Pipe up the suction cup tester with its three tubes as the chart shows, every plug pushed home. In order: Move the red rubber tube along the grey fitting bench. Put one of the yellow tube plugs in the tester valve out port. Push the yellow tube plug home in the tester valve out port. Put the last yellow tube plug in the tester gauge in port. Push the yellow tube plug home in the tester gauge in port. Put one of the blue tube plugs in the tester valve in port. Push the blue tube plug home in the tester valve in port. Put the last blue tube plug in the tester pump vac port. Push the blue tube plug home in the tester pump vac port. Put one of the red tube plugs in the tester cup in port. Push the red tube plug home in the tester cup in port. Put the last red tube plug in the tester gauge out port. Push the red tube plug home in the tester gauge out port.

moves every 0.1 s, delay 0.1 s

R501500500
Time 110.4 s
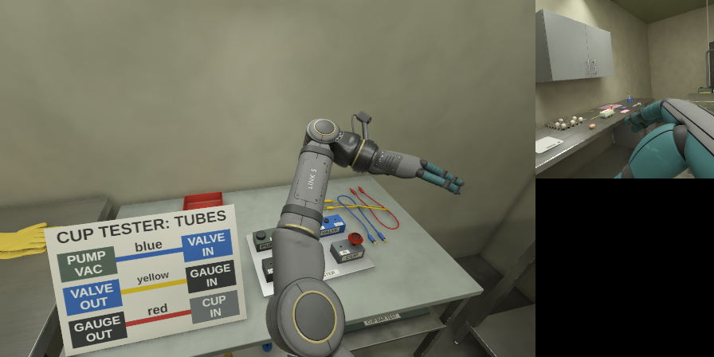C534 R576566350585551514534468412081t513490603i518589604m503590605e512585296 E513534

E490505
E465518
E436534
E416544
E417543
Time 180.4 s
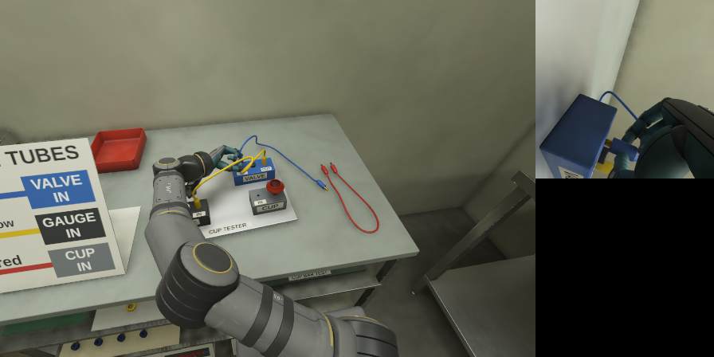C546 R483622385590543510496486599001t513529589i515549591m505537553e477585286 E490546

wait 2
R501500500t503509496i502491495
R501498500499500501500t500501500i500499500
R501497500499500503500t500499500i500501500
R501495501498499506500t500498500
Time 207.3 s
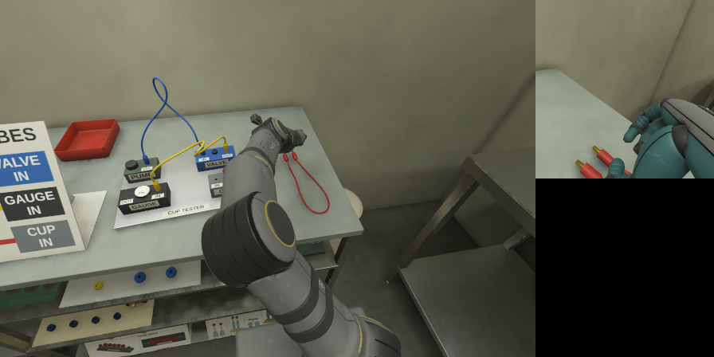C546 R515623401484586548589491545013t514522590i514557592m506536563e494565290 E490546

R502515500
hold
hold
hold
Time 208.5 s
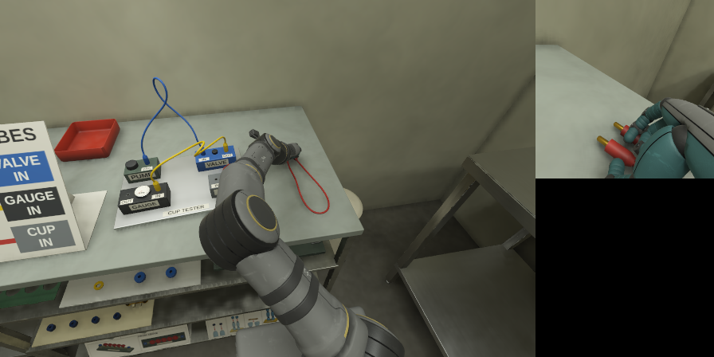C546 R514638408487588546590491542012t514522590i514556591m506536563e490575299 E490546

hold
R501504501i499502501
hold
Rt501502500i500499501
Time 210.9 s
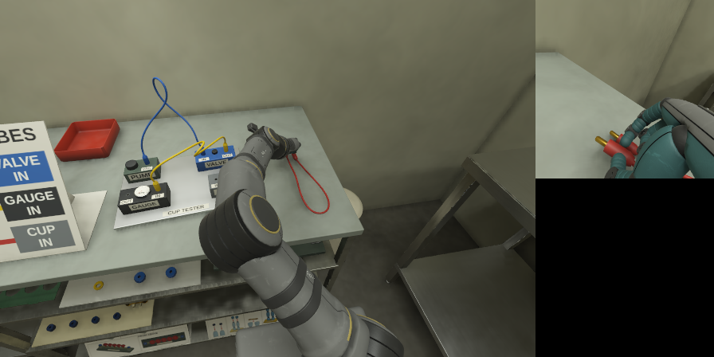C546 R513632407487588545590492542003t514527591i516549592m506537554e491572297 E490546

R493512496502500504500
R493514496502500504500
R495513497
R498509498
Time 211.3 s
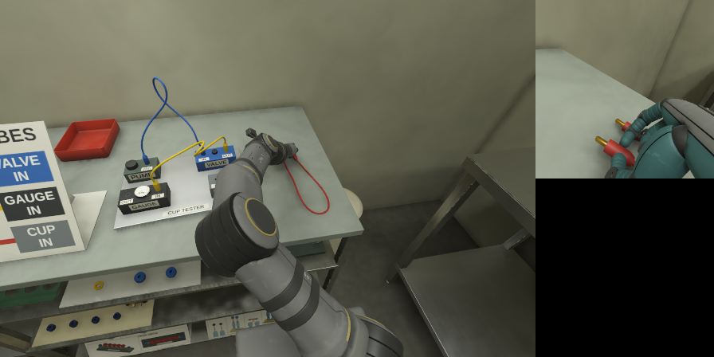C546 R510636405484587547591494542004t514527591i516549592m506538553e490573296 E490546

hold
hold
hold
hold
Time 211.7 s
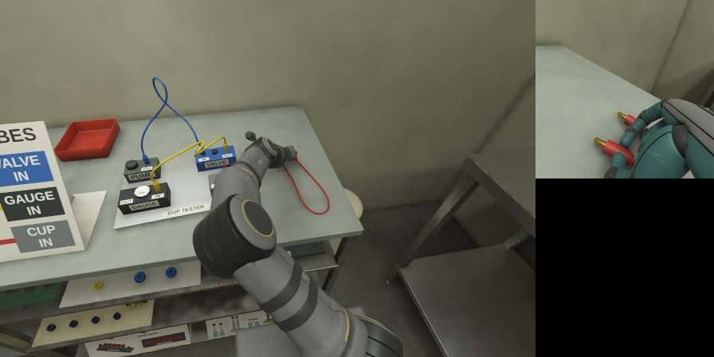C546 R510638405483586547591495542004t515527590i516549592m506538553e489574296 E490546

Rt500506497i500494497
Rt500502499i500498499
Rt500499500i500501500
hold
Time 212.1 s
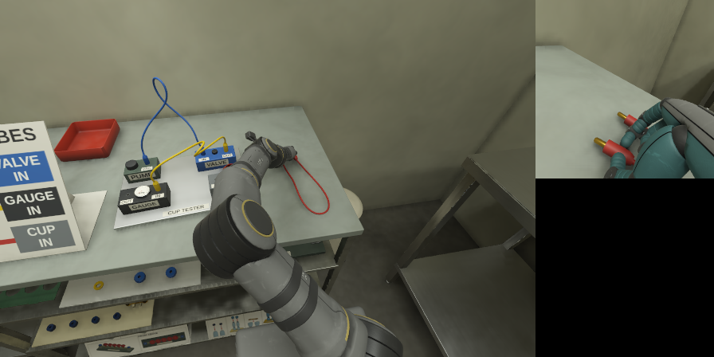C546 R510638405483587547591495542004t515527590i515549592m506538553e489573296 E490546

Rt500497500i500503500
Rt500497500i500503500
Rt499495500i499507500m500499504
Rm500500505
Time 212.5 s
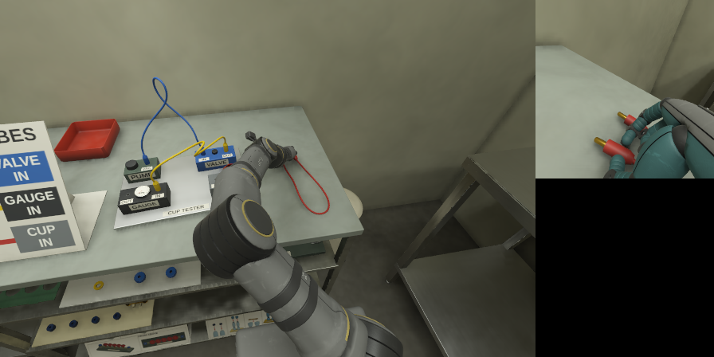C546 R510638405483587547591495542008t515524590i515552592m506538553e489573296 E490546

Rm500500506
Rm499500505
Rm499499504
R500501501m500500503
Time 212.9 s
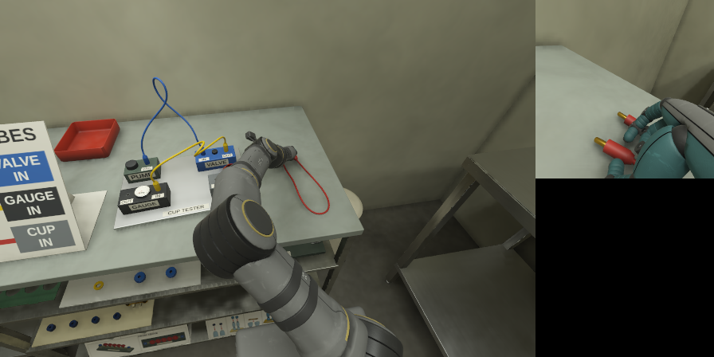C546 R510638405483587547591495542013t514521590i515557592m505537560e489573296 E490546

R499503501
R499504501m500500501
R499503501
hold
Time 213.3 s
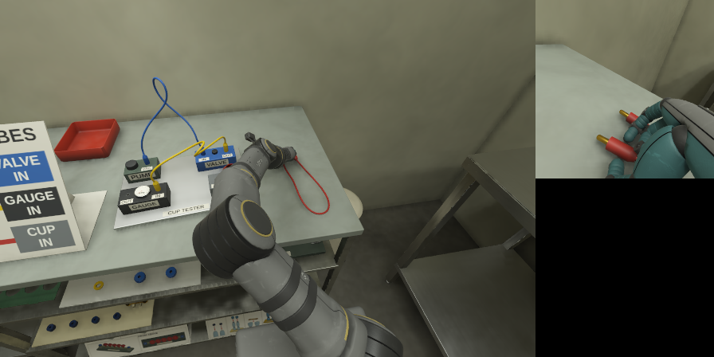C546 R510639405483587547591495542013t514521590i515557592m505537562e489574296 E490546

hold
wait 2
Rt500505500i500495500
hold
Rt501504500i501495500
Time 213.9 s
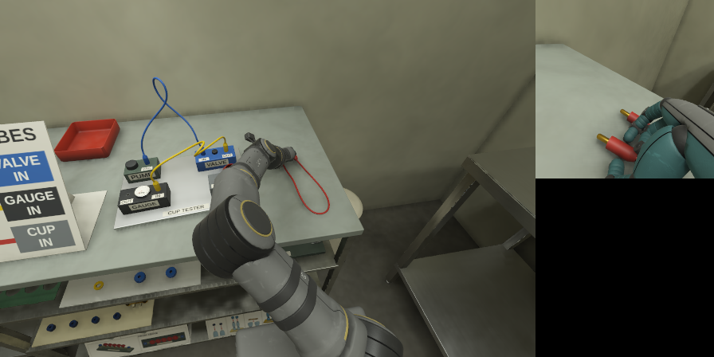C546 R509639405483587547591495542012t514522590i514556592m505536562e489574297 E490546

Ri501495500
Rt501501500i501495500
Rt500502500i500497500
Rt500501499i500497498
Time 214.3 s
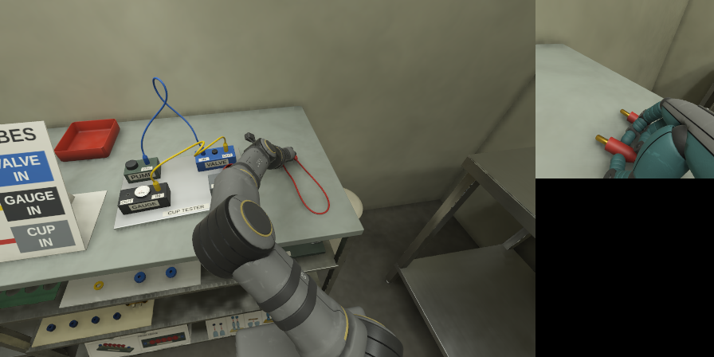C546 R510639405483587547591495542005t515526591i515550592m505536562e489574297 E490546

Rt500508496i501491495m500500498
Rt501514492i503486491m500500497
Rt502516491i503485490
R501497500t502517491i503484490m500500497
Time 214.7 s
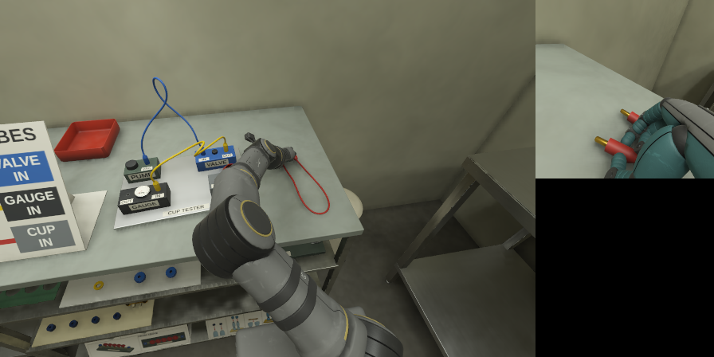C546 R509639405483587547591495542003t514527590i515548591m505536560e489574297 E490546

R501492499500499500500
R500485497498498499500m500500497
R500478492496496498500
R498474487493493496500
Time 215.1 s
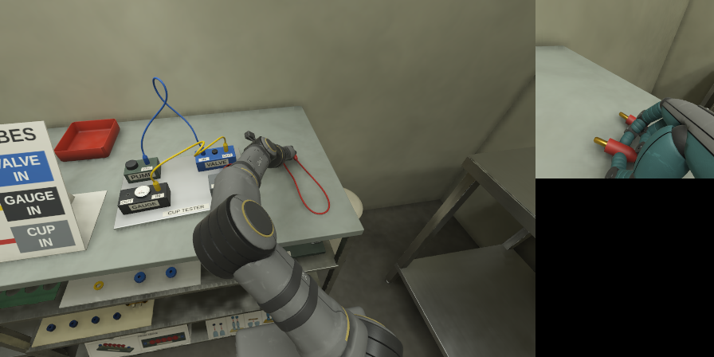C546 R510637405483587547590494543002t514528590i516548592m505536557e489573296 E490546

R498472481491490494500t503517490i503483489m500500498
R497473476489487492500
R497475473488486491500
R496477471488485490500m500501498
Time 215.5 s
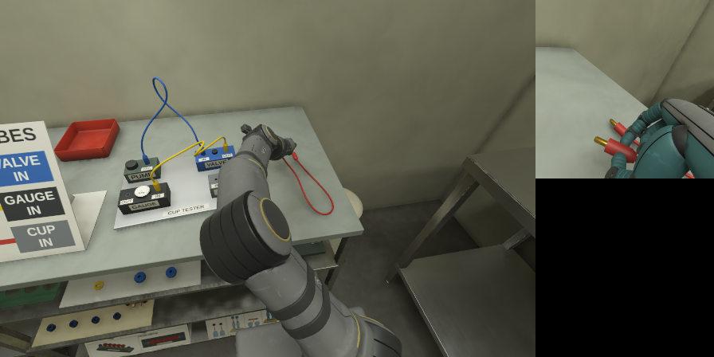C546 R509628399485592536585493553002t515527590i515548592m505536555e494565290 E490546

R496478471488485489500
R495480472488485488500
R494483474488485488500
R492487476489485488500
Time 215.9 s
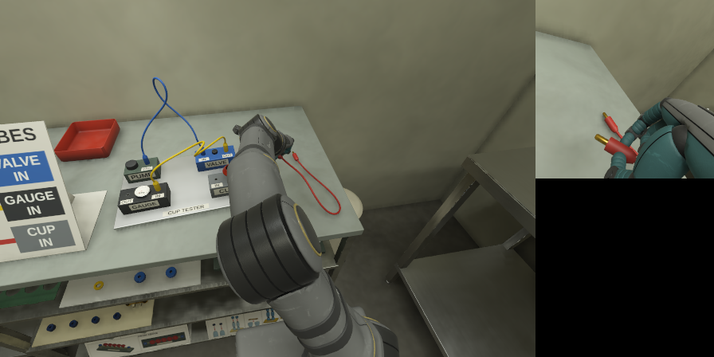C546 R507620388492598521573492568002t515528590i515548592m505537553e501557283 E490546

R491491478490485488500
R490494479490485487500
R489495480491485487500
R488496480492485486500
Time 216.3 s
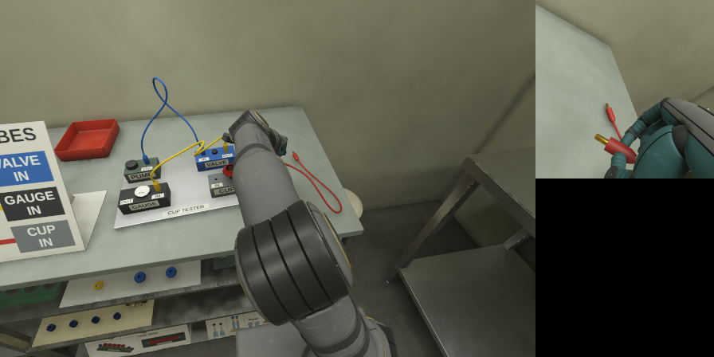C546 R504616379504600508557491582002t515528590i515548592m505537553e506554278 E490546

R489496480492485486500
R489496480493485486500
R489495480494485486500
R489495479495484486500
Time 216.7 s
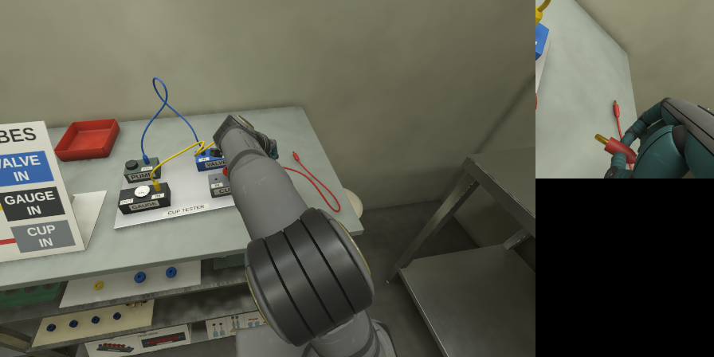C546 R501615372521598501539491591002t515528590i515548592m505537553e508552274 E490546

R489496479495484485500
R489496480496484485500
R488497480497485484500
R487497482498485485500
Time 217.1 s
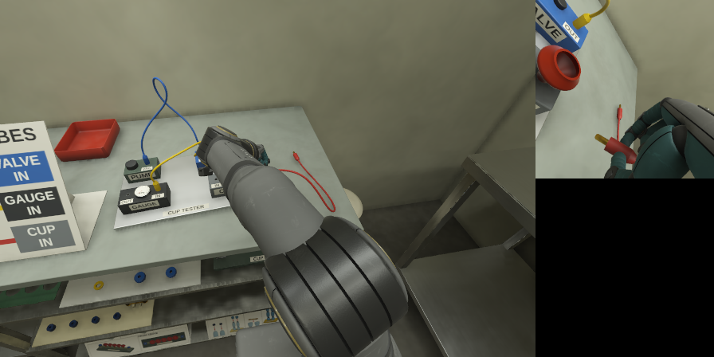C546 R497613364538593501519491598002t515528590i515548592m505537553e512550271 E490546

R487498485499484485500
R486500490500484486500
R485502495500483486500
R483503499501483487500
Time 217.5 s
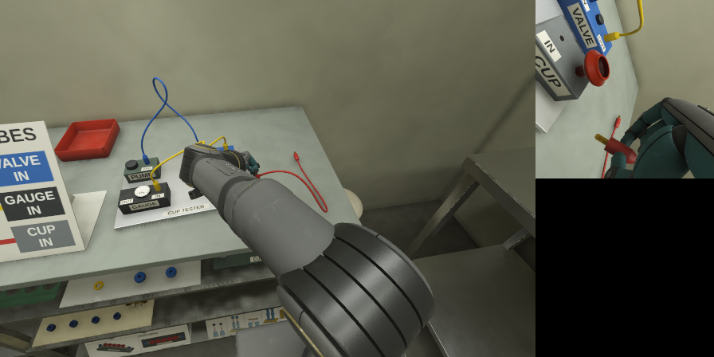C546 R493612359553584509498491600002t515528590i515548592m505537553e515549268 E490546

R482504501502482488500
R481505502503482489500
R481505503504481489500
R481505503504482489500
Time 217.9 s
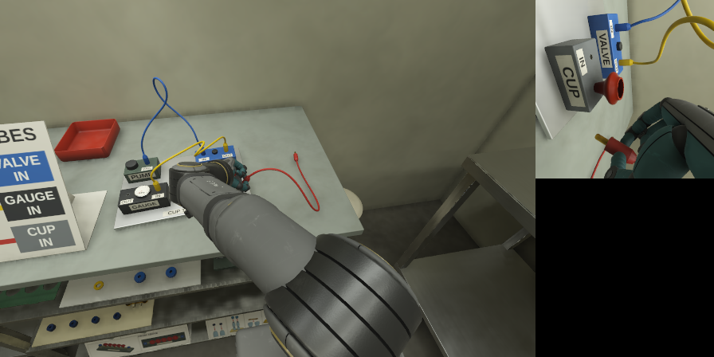C546 R487613359562575523475490596002t515528590i515548592m505537553e512550266 E490546

R482505502505482489500
R482504503506482490500
R482504504507482490500
R480504510507483491500
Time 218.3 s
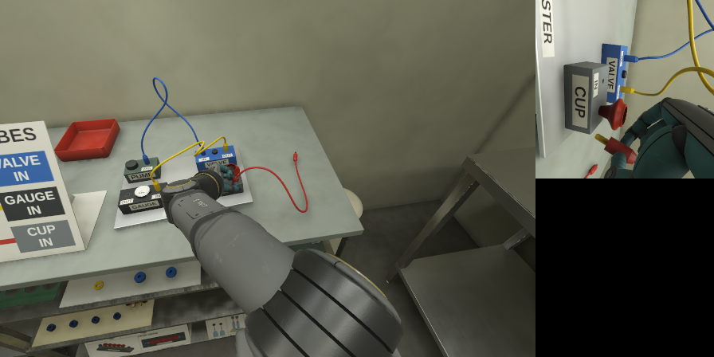C546 R480615360565564542453490588002t515528590i515548592m505537553e509552264 E490546

R478505517506484492500
R477505525505487493500
R478505530505490495500
R481504530504493496500
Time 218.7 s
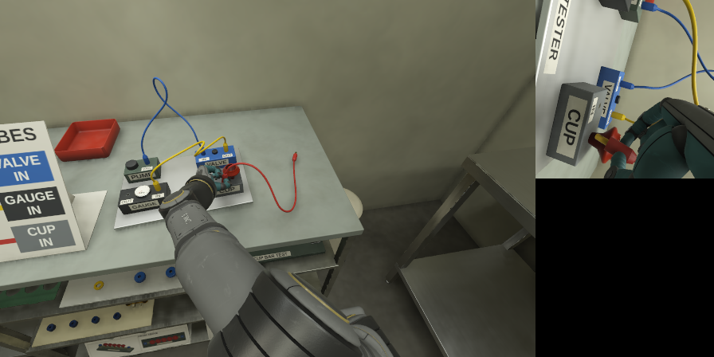C546 R472616366561553559436489576002t515528590i515548592m505537553e501555262 E490546

R485503525502495498500
R491502517501497499500
R496501509
hold
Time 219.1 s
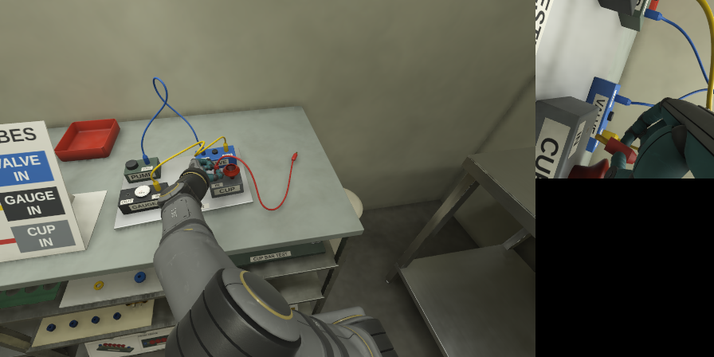C546 R466617375559549565431489571002t515528590i515548592m505537553e492562265 E490546

hold
hold
R500500500499500497500
R500502499497500493500
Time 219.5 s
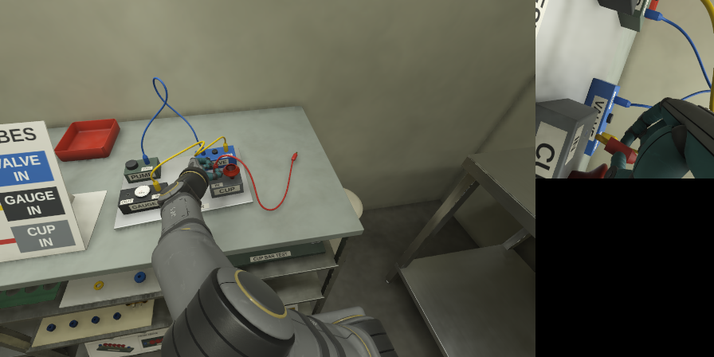C546 R466617375559548565430489571002t515528590i515548592m505537553e492562265 E490546

R499504499495500490500
R499506498494500489500
R499507499495500492500
R500506499
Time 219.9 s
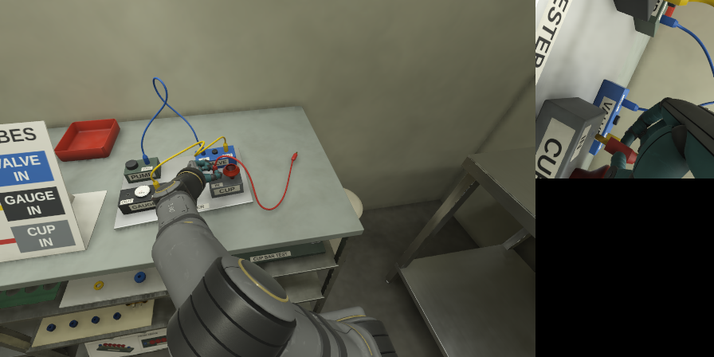C546 R465619375564545562430501571002t515528590i515548592m505537553e492561268 E490546

R501506500
R501505500
R501506501
R501507501
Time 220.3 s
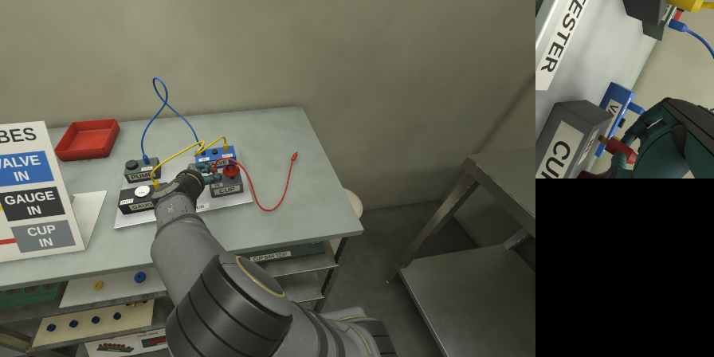C546 R465621375565544562430504571002t515528590i515548592m505537553e491562269 E490546

R501507500
R501507500
hold
hold
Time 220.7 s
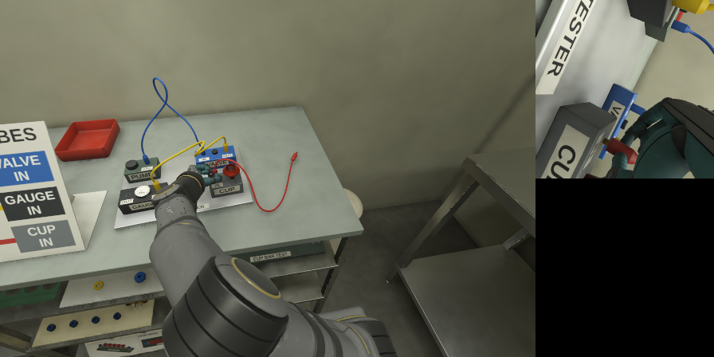C546 R465622375565544562430503571002t514528590i515548592m505537553e491563269 E490546

hold
R501501500t501509496i502491495
R501498500t501500500i500499500
R502497500499500502500t500499500i500501500
R502495501498500504500t500498500i500501500
R502492501496500507500t500498499i500502499
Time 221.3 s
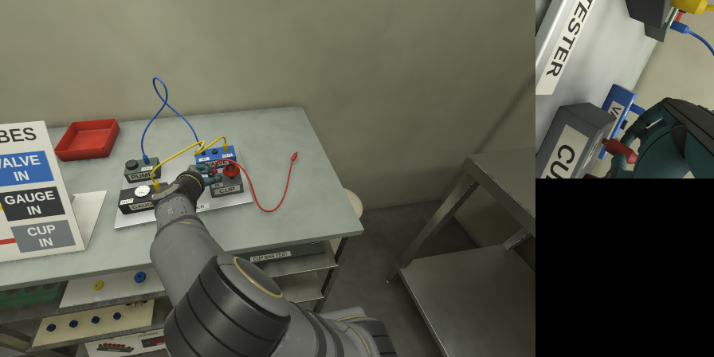C546 R465621374565545561430503571004t514527590i515549593m505537553e492562269 E490546

R501487502494500508500t500497499i500502499
R500485501493500510500t499496500i499503500
R500486501493500510500t499499501i499504500m500499502
R501491501t500501501m500500505
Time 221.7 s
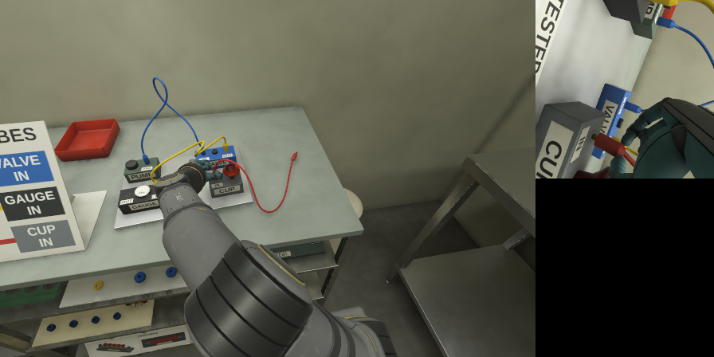C546 R465618374560554558430501571009t514523589i515552592m505537553e497558271 E490546

R501495501i500501500m500500505
Rm500500505
Rm500500505
hold
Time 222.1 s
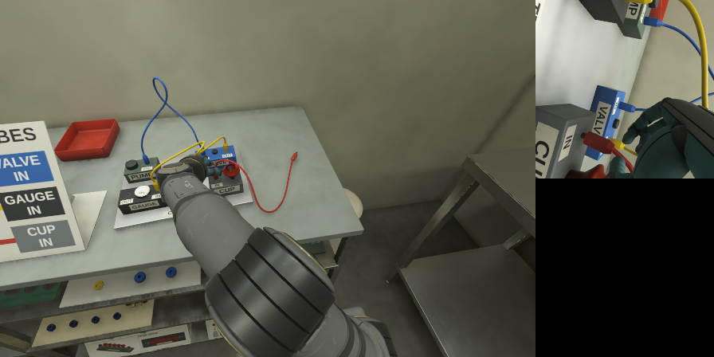C546 R465616374557560556430500571009t514524590i515555592m505537558e500556272 E490546

hold
Rm500500501
R501500501
R502501501
hold
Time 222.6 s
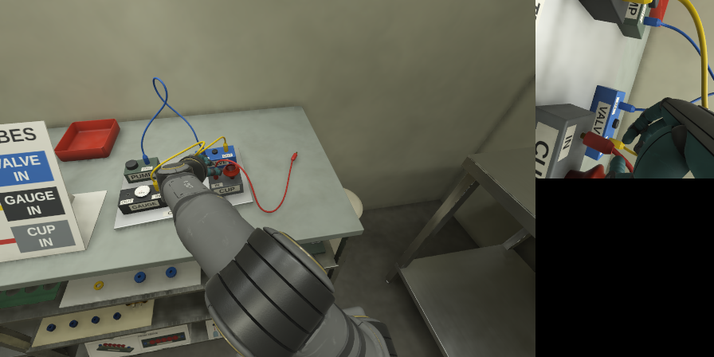C546 R465616374557560556430500571009t514524590i515555592m505537562e500556272 E490546

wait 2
Rt500502500i500497500
R502500501t501505500i501495500
Ri501494500
Rt500503500i500494500
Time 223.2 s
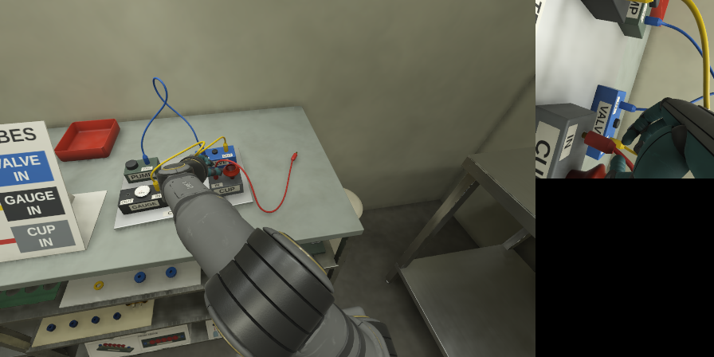C546 R465616375557560556430500571006t514526591i515552592m505537562e500556272 E490546

Ri500494500
Rt500501500i501494499
Rt500503500
Rt500504500i501496499
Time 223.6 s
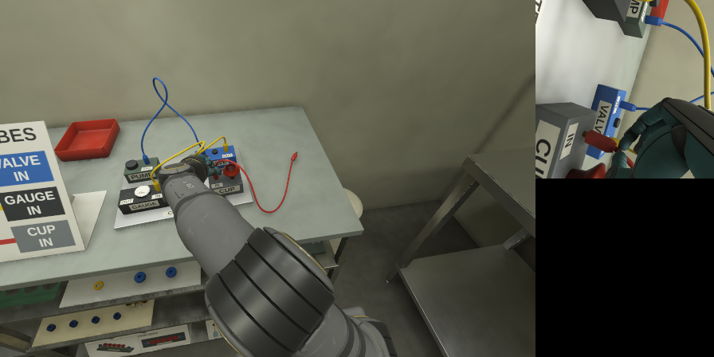C546 R465616375557560556430500571000t515529591i516544592m505537562e500556272 E490546

Rt500505500i501495499
hold
R501502500t501505497i501495496
R501505500t502511493i502489491m500500498
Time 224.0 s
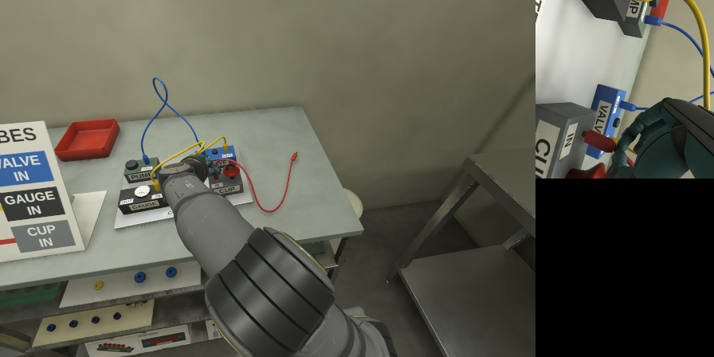C546 R465616375557560556430500571000t515531592i516544593m505537562e500556272 E490546

R501507501t502518488i503483486m500500497
R501508501499500500500t503522485i504479482
R501510501t504522484i505479482m500500497
R500511501
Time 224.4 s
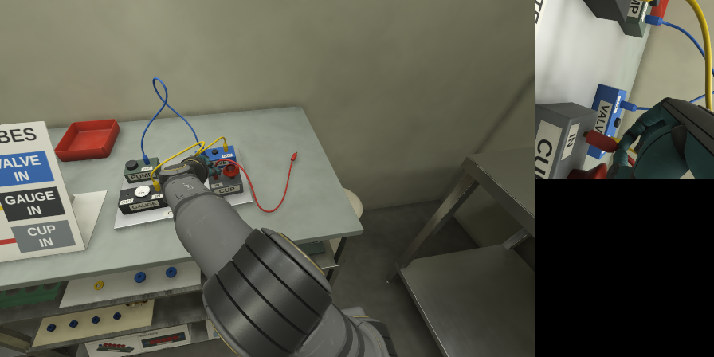C546 R465617375557560556430500571000t514532591i516544592m505537560e499556272 E490546

R500513501m500500497
R501515501
R501517501m500500497
R502515502
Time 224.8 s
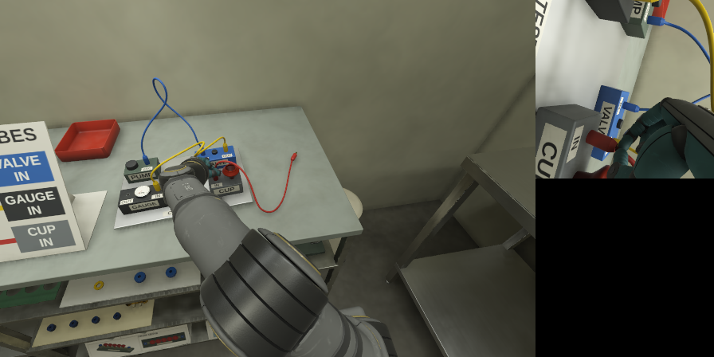C546 R465618375557560556430500571000t514532590i516544592m505537556e498557273 E490546

Rm500500498
Rm500501498
hold
hold
R501512501t503519488i504481486
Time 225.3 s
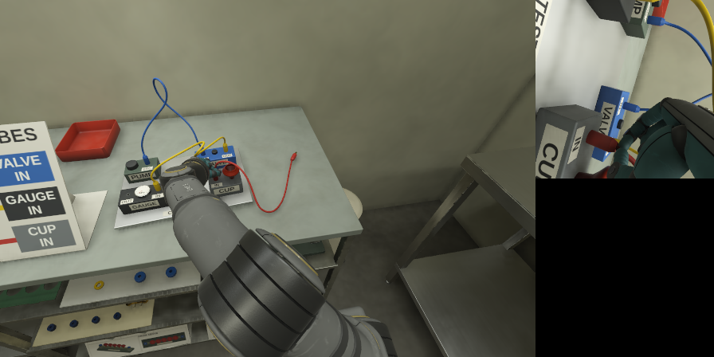C546 R465619376556560556430499571000t515532590i516544591m505538553e498557273 E490546

R501509500t502508495i502493494m500500503
R499505496t500495500i499507499m500498506
R497500491499501499500t500489501i499513500m500499505
R497496483499503501500t499488502i498513501
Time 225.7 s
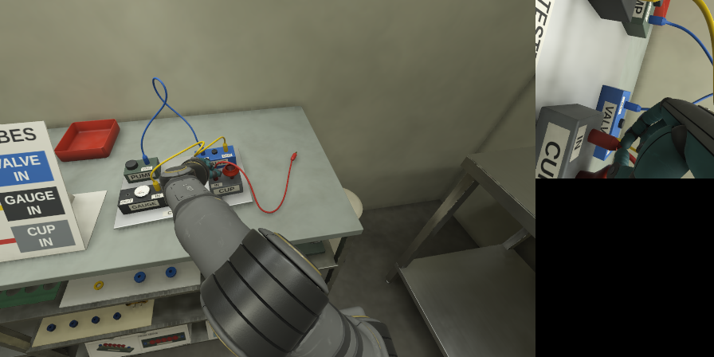C546 R465619374557561556430500571000t515531589i516547590m505537557e499557272 E490546

R500492477498506502500t500492501i499511502m500500502
R508492473497510504500t500498501i499503501m500500504
R513496471495513506500i500499500
R519499470494517508500i500498500
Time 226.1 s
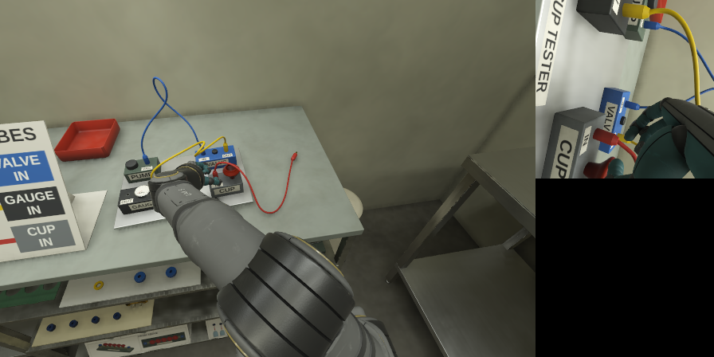C546 R466617366559564549436500577014t514521591i514559592m505536561e503554270 E490546

R523500472493519510500
R525498478494520510500t500500499
R525494485494521511500
R525489494495521511500
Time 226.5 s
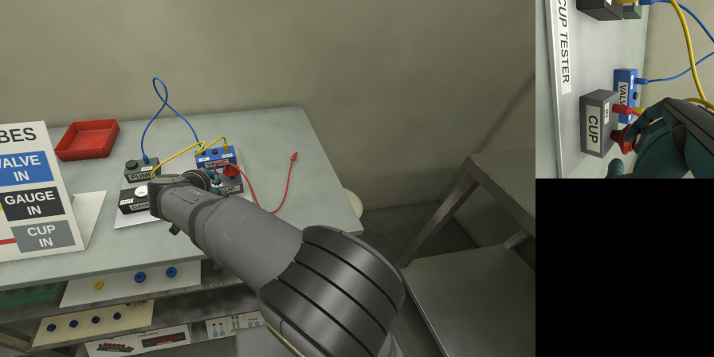C546 R473617356560574531455499589013t514522591i514557592m505537562e511551269 E490546

R524485502496521512500
R525483508498521511500
R525481512499521511500
R524481514500520512500
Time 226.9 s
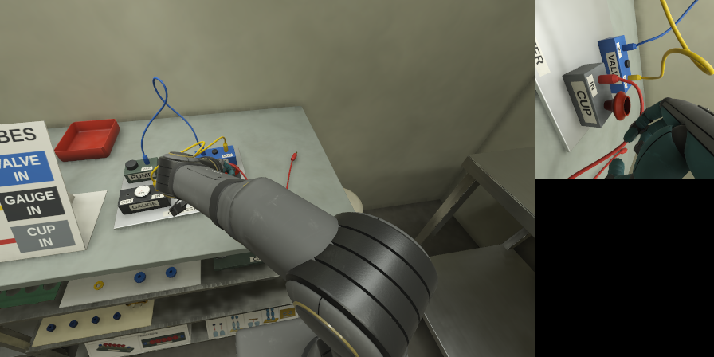C546 R482612355554583513479498598013t514521590i514557592m505537562e517549271 E490546

R524482514500520512500
R524487515501519513500
R524492516501518514500
R524498517502517515500
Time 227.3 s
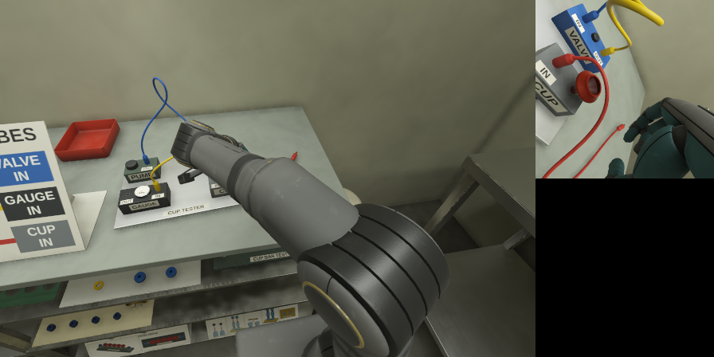C546 R489606360542591501504497600013t514521590i514557592m505537562e519548273 E490546

R524502518503516516500
R524505519504516516500
R524507519505516517500
R524508520506516517500
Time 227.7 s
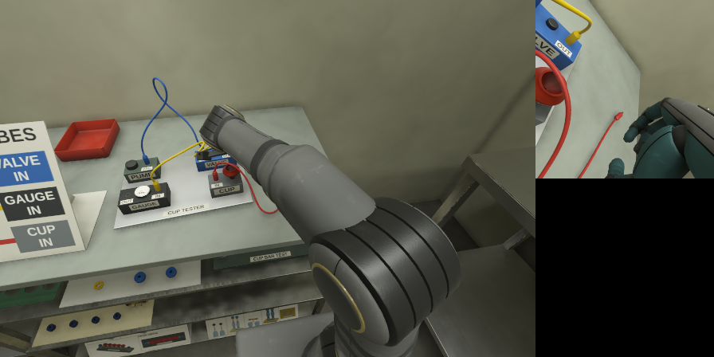C546 R498607367521598498527496596013t514521590i514557592m505537562e522548274 E490546

R524508520506515517500
R524508520507515516500
R524508519508515515500e499500501
R524508519509515515500
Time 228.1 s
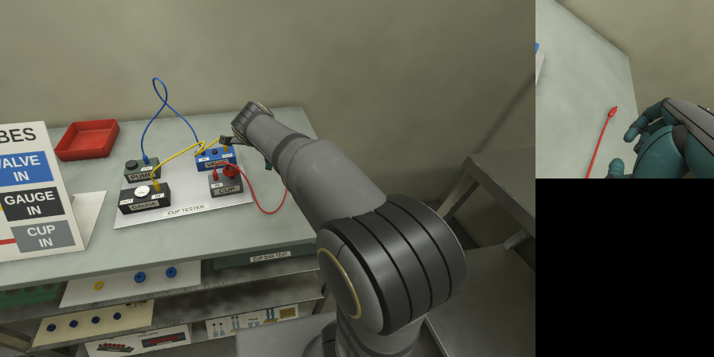C546 R504610373503600503543496590013t514521590i514557592m505537562e523548275 E490546

R523508519510515514500
R521508518509516513500
R518509518509517511500
R514510518508519509500
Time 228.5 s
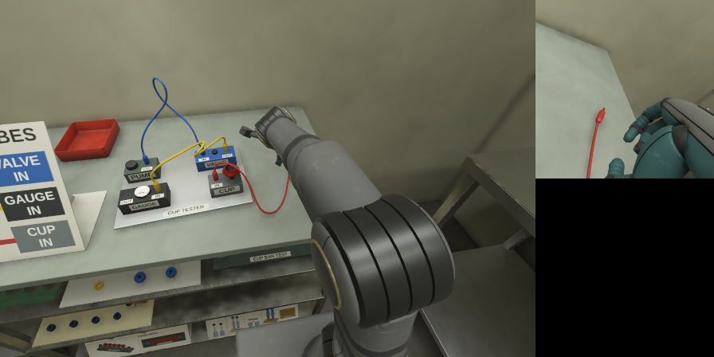C546 R512613380488598515560495580013t514521590i514557592m505537562e521548276 E490546

R510511517507521506500
R507512517506522505500
R505512517505522504500
R504513517505522504500
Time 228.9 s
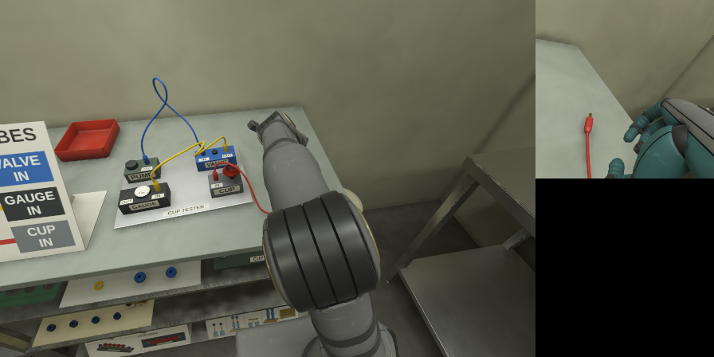C546 R515617386485595526579495561013t514521590i514557592m505537562e511552280 E490546

R504512516505523503500
R504512516506523502500
R505512516506523502500
R504513516506522502500
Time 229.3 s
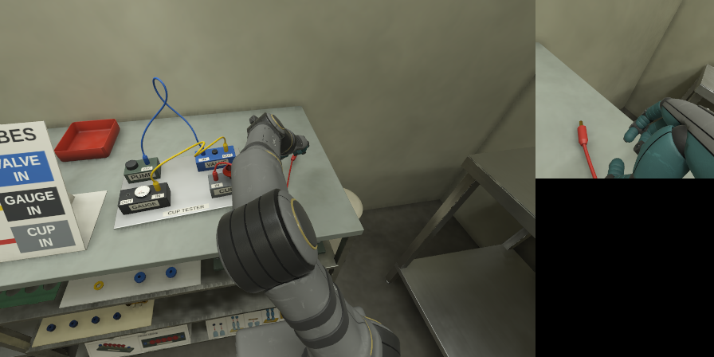C546 R517621392491593536593495537013t514521590i514557592m505537562e500559286 E490546

R504513516506522501500
R504513516506522501500
R504512516506522500500
R504512514505520500500
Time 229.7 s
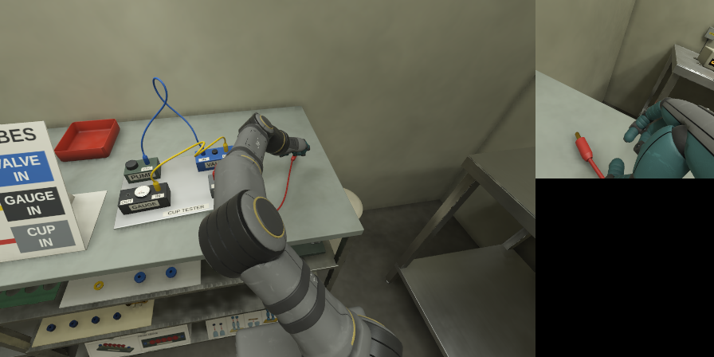C546 R518626398500590544599495510013t514521590i514557592m505537562e492569294 E490546

R503512512504517500500
R503511509503512500500
R502509506502507500500
R502506503
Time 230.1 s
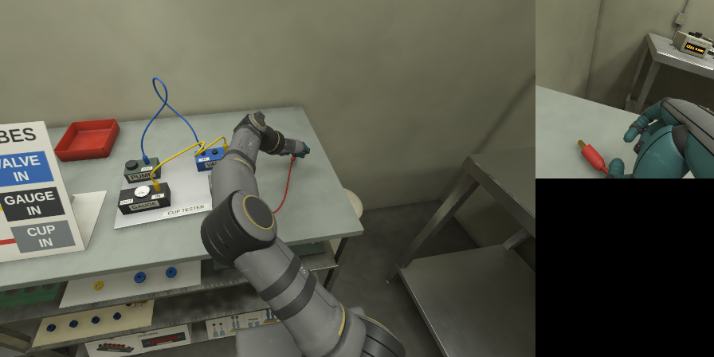C546 R519630402510588547599495490013t514521590i514557592m505537562e489578302 E490546

R501502501501501500500
hold
hold
hold
hold
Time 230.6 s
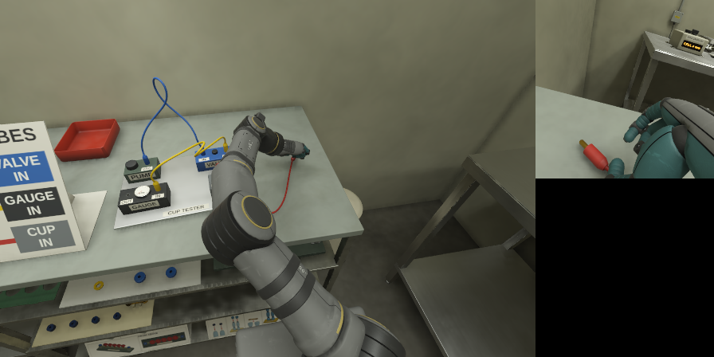C546 R520631403510587548599495488013t514521590i514557592m505537562e489580303 E490546

hold
R501499500
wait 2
R502504505499500500500
R503510511499501500500
R504517517498501501500
R504521518
